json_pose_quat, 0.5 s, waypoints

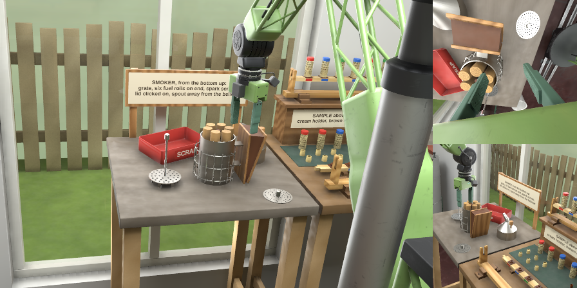R 791 49 194, 0 -1 -100, -91 -41 0, 72. Base. Camera -446 497 681, 88 -27 -39, -25 -96 9
{"arm": {"position": [0.791, 0.049, 0.194], "rotation": [0.002, 0.839, -0.545, 0.003], "gripper": 0.072}, "base": [0.000, 0.000, 0.000]}

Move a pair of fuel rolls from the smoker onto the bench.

{"arm": {"position": [0.838, 0.127, 0.191], "rotation": [-0.002, 0.867, -0.498, 0.003]}}
